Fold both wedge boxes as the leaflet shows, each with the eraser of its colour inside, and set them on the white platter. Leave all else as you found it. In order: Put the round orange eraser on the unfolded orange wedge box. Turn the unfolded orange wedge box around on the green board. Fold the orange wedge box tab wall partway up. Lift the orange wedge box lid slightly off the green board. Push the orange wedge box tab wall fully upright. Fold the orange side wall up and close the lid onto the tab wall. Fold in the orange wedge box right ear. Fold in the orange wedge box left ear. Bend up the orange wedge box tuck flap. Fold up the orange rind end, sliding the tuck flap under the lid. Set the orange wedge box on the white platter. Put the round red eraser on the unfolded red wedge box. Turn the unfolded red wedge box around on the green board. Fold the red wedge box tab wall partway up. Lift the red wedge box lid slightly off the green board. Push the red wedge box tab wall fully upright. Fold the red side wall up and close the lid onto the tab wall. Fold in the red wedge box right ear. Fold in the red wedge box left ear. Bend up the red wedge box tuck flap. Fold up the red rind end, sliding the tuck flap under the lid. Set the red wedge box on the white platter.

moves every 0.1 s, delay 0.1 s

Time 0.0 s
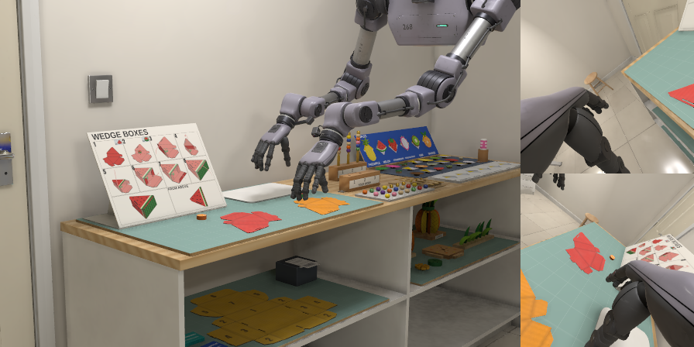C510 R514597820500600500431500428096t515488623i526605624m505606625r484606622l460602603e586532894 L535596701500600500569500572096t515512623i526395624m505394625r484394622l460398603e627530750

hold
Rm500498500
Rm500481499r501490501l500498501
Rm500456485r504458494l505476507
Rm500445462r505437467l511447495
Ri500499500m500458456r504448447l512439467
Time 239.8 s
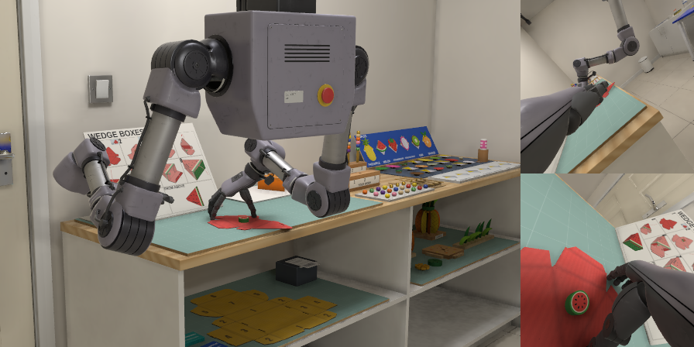C510 R480626760494597525402499481096t515483621i526609622m505610623r483610620l460602603e545596688 L426612672527594521426534441029t556396574i530357597m505347602r480355598l456378585e436592585

R494501493500485500500
R495500495499489500500t500501499i500502499m500502499r500502499l499504498
R497499497499493500500t500496497i501507497m500506497r499505497l498508494
R498495499500496500500t500490496i501508495m500508495r499508495l499507495
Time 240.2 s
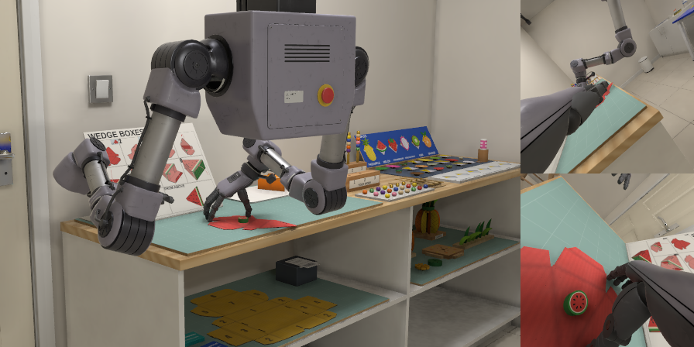C510 R477626757489597523408499460096t515486620i526609622m505610623r483610620l460603602e543595692 L426612672527594521426534441029t556396574i530357597m505347602r480355598l456378585e436592585

R498486500l499506495
R499477501l499504497
R500475501
R500478500
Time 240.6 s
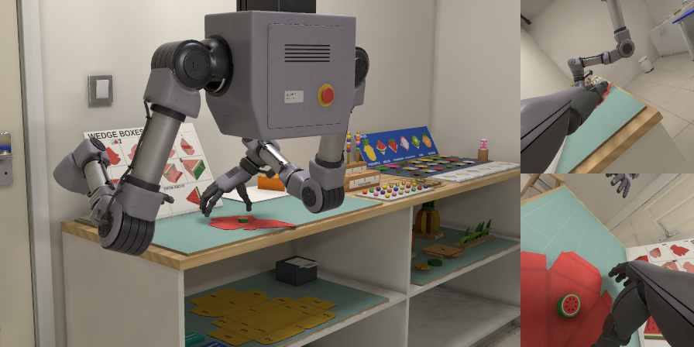C510 R476621757488597523410499457096t515478617i527617617m505618618r483618615l458612596e542595693 L426612672527594521426534441029t556396574i530357597m505347602r480355598l456378585e436592585

R500487500
hold
hold
hold
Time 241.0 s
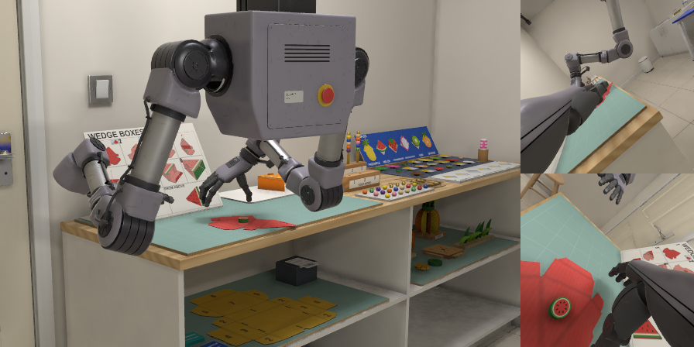C510 R477615757488597523410499457096t515478617i527617617m505618618r483618615l458613595e542594695 L426612672527594521426534441029t556396574i530357597m505347602r480355598l456378585e436592584

Rt500498500i500499501m500499500
Rt500501501i500497503m500483503r501492503l500498501
Rt500506504i499492506m500447492r504457502l505479510
Rt500510505i499489506m500433469r506428477l512445505
Rt500510505i499490505m500447456r505437456l514430477
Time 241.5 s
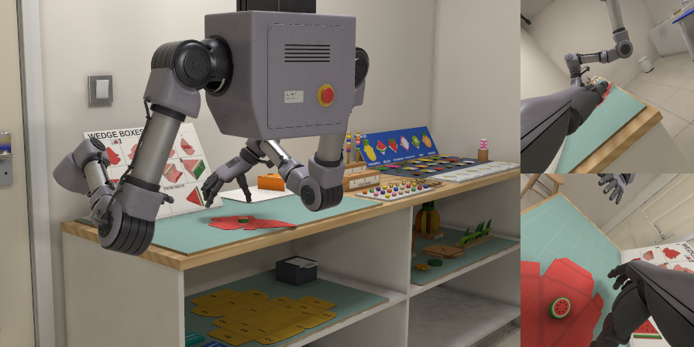C510 R477615757488597523410499457096t515480620i527613621m505581617r485591619l461600603e542594695 L426612672527594521426534441029t556396574i530357597m505347602r480355598l456378585e436592585

Rt500506502m500477469r502465455l510449457
Rr500491476
Rm500499494r500498492
Rr500500494l500499494
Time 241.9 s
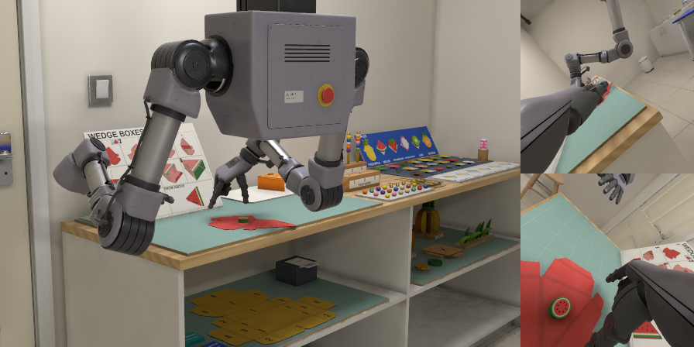C510 R477615757488597523410499457072t515488623i526605625m505544578r489540571l473537563e542594695 L426612672527594521426534441029t556396574i530357597m505347602r480355598l456378585e436592585

Rt500505502i500497501l500500496
R493497500499500499500t500510502i499494501 L498503506
R484492499497502499500t500513502i499491501 L495508514
R471485500495503498500t500513499i499490500 L490513526
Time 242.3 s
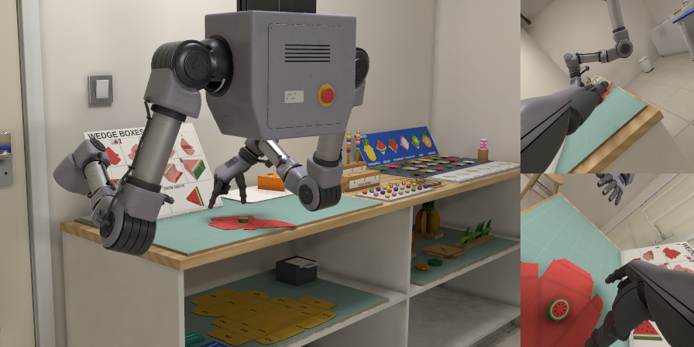C510 R474613757489597521409499458059t515497625i525598626m505544575r489540567l473537560e537594695 L426613675527594521426534442029t556396574i530357597m505347602r480355598l456378585e437593588

R461480500493504497500t500510495i499490498 L487518536
R454478500492505496500t500509491i499490493 L486520540
R452476499492506496500t500509488i499490489 L486521541
R454477498492506497500t500509488i499490486 L488518534
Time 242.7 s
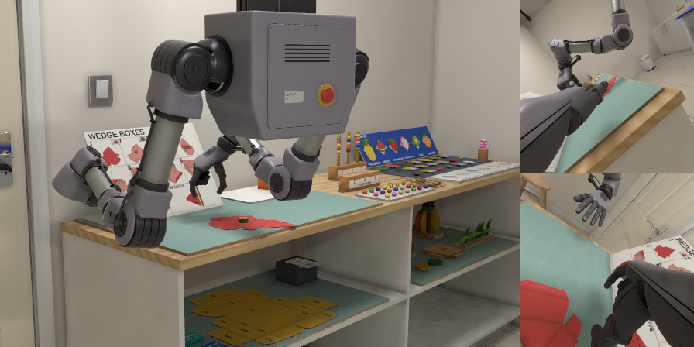C510 R456605756495599511407499464038t515510616i524584619m505544575r489540566l473537560e516586698 L420621690527594521426535442029t556396574i530357597m505347602r480355598l456378585e439595609

R454477497492506497500t500510492i499491490 L491515527
R461481498493504497500t500504496i500496495 L495508515
R470485498495503498500t500503499i500496499 L498503506
R484492499497502499500t500503500i500498500m500500499r500500499
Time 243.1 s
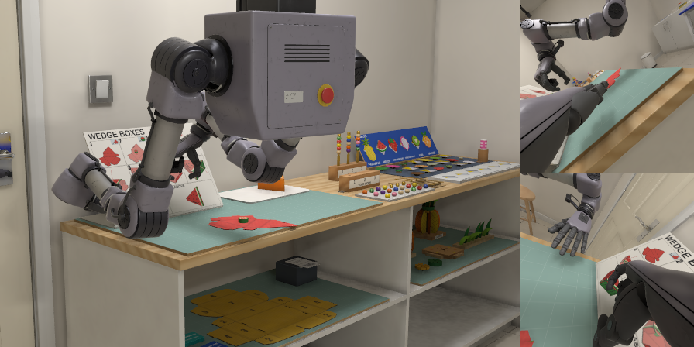C510 R441597755500600502405500470026t515518609i524576610m505544575r489540566l473537560e503578700 L417625698527594521426534442029t556396574i530357597m505347602r480355598l456378585e438593617

R494497499t500501500i500499500
Ri500499500
Rt500502499i500497499m500500499r500500499l500500499
Rt500499500i500499500m500500501r500500501l500501500
Rt500499500m500500501r500500501 B498498493
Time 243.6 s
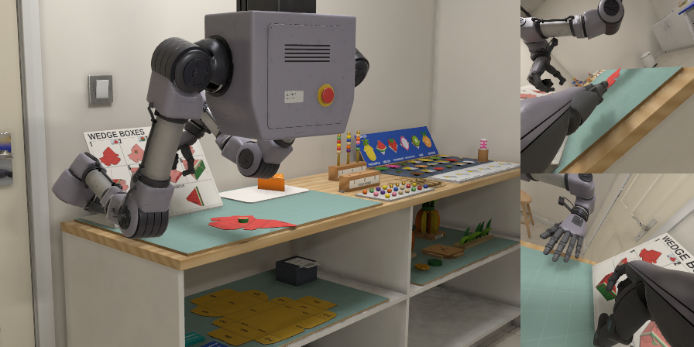C510 R438596754500600500404500471022t516521608i523572609m505544574r489540565l473537559e500575701 L417625698527594521426534442029t556396574i530357597m505347602r480355598l456378585e439593618

Rt500499500l500500501 B495493478
B490488460
Rt500501500 B486484446
B484483440
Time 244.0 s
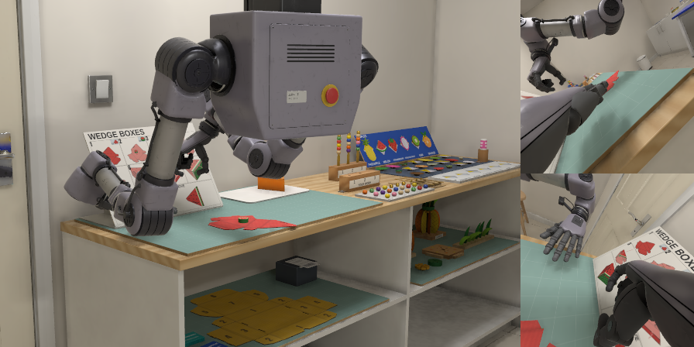C510 R453595760500600500402500479023t515520608i523573610m505544575r489540566l473538560e508575702 L427625705528594519422534448029t556396574i530357597m505347602r480355598l456378585e441593622

B486484444
B489487457
B494492475
hold
